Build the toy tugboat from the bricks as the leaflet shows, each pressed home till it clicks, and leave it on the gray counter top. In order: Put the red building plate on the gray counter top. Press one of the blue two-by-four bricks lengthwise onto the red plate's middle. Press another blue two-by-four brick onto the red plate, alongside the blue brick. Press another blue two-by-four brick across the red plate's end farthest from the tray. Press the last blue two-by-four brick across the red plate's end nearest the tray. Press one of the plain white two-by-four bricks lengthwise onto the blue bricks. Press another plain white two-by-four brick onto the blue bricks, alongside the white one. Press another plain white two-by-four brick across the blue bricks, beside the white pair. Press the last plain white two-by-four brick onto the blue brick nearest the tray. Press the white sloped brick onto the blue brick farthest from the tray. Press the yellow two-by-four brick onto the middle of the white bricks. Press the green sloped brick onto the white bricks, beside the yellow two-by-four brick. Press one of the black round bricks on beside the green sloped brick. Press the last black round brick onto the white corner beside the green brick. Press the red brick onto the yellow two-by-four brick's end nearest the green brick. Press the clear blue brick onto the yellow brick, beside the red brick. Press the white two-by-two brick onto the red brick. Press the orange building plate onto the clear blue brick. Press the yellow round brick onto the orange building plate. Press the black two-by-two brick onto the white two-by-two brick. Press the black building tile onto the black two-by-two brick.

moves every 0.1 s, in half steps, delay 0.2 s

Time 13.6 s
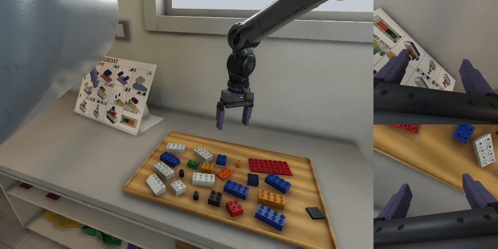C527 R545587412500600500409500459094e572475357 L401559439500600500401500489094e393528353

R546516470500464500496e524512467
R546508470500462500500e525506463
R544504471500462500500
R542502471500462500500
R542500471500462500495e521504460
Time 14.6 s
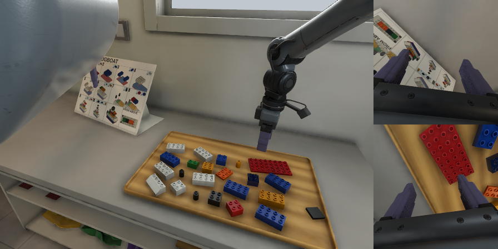C527 R571591395500600500461500408078e584477338 L401559439500600500401500489094e393528353

R542500473500464500500
R533500478500472500500
R522500485500480500500
R511500493
R504500499
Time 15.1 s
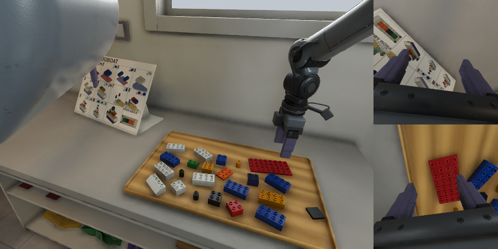C527 R580591389499600500490500401074e587477330 L401559439500600500401500489094e393528353

hold
hold
R502500498500500498496
R500502498
R488508496
R475516493
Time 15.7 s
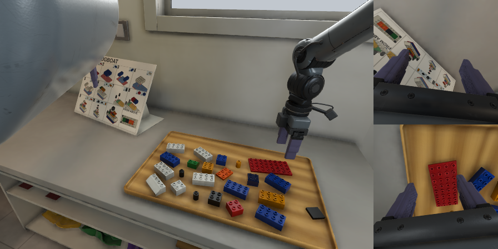C527 R581591389500600500491500400074e587477330 L401559439500600500401500489094e393528353

R455528488500502500500
R445540485500504500500
R461546491
R484544496
R496536499
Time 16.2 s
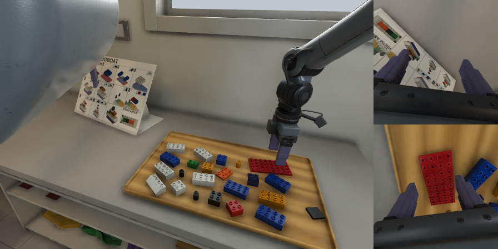C527 R571599386500600500489500401070e586479334 L401559439500600500401500489094e393528353

R498528500
R500514500
R502504500
hold
R498500500500502500480
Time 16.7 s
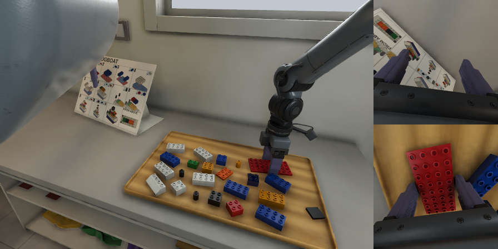C527 R570606386500600500489500401070e584482337 L401559439500600500401500489094e393528353

hold
hold
hold
hold
hold
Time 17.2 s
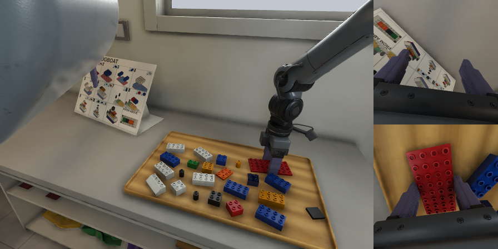C527 R570606385500600500488500401063e584482337 L401559439500600500401500489094e393528353

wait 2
R500478500
R496456501
R476440501
R447436501500502500500
R421456502
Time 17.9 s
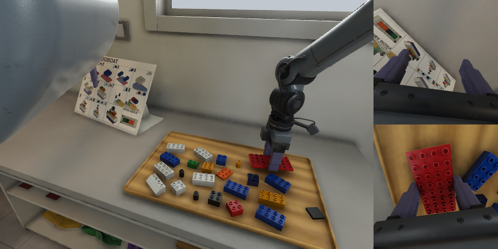C527 R566596386500600500488500401063e586479333 L401559439500600500401500489094e393528353

R403482504500504500500
R391496504
R389500504500504502500
R391502502500506502500
R391502502500506500500
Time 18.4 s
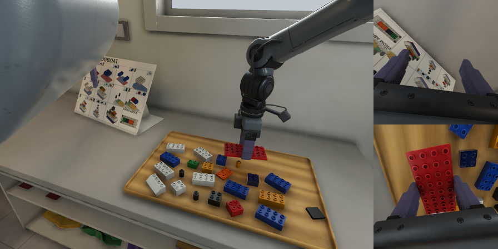C527 R542592386500600500485500401063e582480341 L401559439500600500401500489094e393528353

R393502502500504500500e453512571
R391502502500504502500e446510572
R393500504500504500500
R393500502498504500500
R391502502500504500500
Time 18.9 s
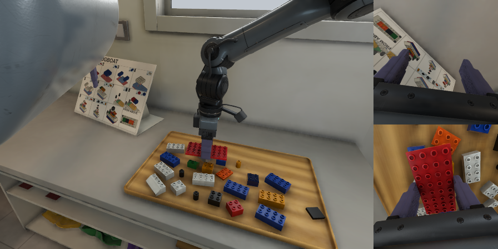C527 R512592387500600501480501402063e568484360 L401559439500600500401500489094e393528353

R393502502500504500500
R393500502500504502500e416516556
R393500504500504502500e411516551
R391500504500504500500e405518546
R393502502500506500500e400518540
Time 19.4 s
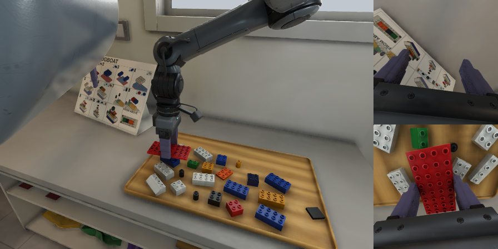C527 R482593387500600500476500403063e546489376 L401559439500600500401500489094e393528353

R393502502
R393502502500504500500
R393502502500504500500
R399506503502504500500
R413518503502504500500e413514503
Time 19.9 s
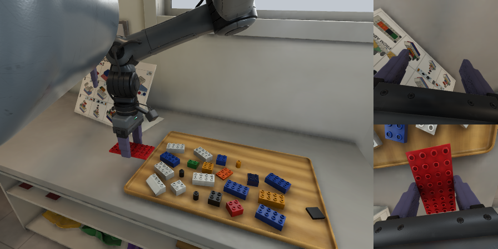C527 R449593387500600500471500404063e518494384 L401559439500600500401500489094e393528353

R433532502
R461542503
R484548500
R498546500
R500536500
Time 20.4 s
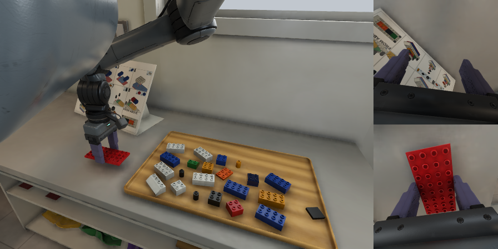C527 R437604388500600500470500405063e502500383 L401559439500600500401500489094e393527353

R500526502
R500518500
R502510500500502500500
hold
hold
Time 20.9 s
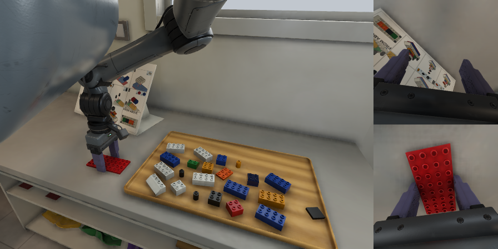C527 R437608388500600500470500405063e500504381 L401559440500600500401500489094e393527353

R500504498
R500502498500500500510
R500502498500500500507
hold
hold
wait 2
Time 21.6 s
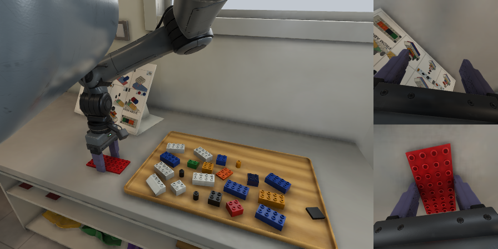C527 R437609388500600500470500405070e500504381 L401559439500600500401500489094e393527353

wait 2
R502480500
R511460495500498500500
R540454485500488500500e547466514
R573460469500478500500
R592474459500472500500
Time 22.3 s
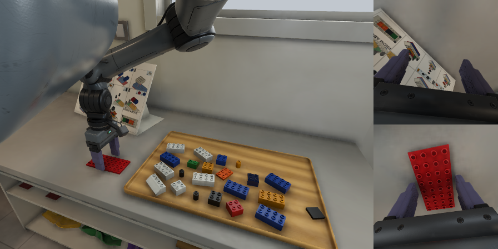C527 R438603387500600500471500404070e506500383 L401559439500600500401500489094e393528353

R594486456500470500500
R596492456498470498500
R596494456498468498500e589480483
R596494456500468500500e590476477
R596494456500470500500e593478469
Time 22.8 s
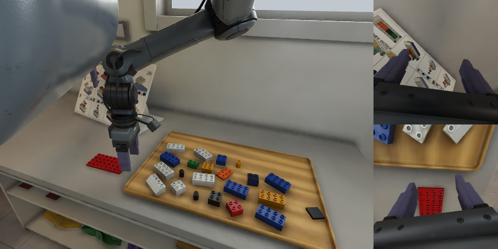C527 R466597375500600500501500400070e531494381 L401559439500600500401500489094e393528353

R598492456498470500500e592478461
R598492456498470500500e591476453
R596494456500470500500
R596494456500470500500
R597494454500470500500e598486412
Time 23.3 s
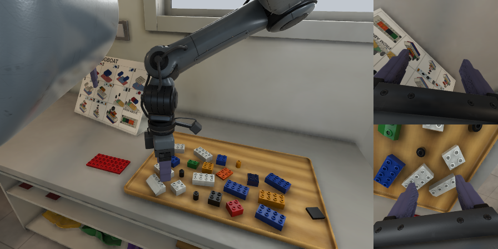C527 R491595364500600500527500404070e557487370 L401559439500600500401500489094e393528353

R598492456500470500503e599488392
R596494456500470500500e590490376
R598494456500468498500e582486365
R598492456500468498500
R598492456500470500500
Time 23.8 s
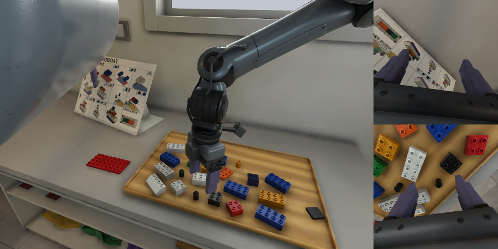C527 R517593352500600500553500416073e583484339 L401559439500600500401500489094e393528353

R594494458500470500500
R592498457500470500500
R586504461500472500500
R575510467500476500500e502476418
R551520478500484500500e500490456
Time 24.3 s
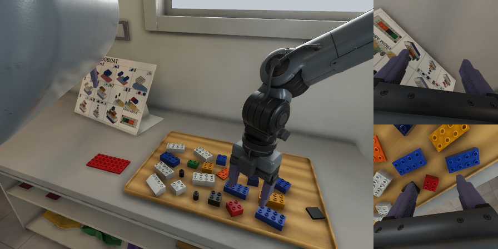C527 R546592339500600500577500436073e592474304 L401559439500600500401500489094e393528353

R528528487500490500500e499498496
R511520495
hold
R500500500
hold
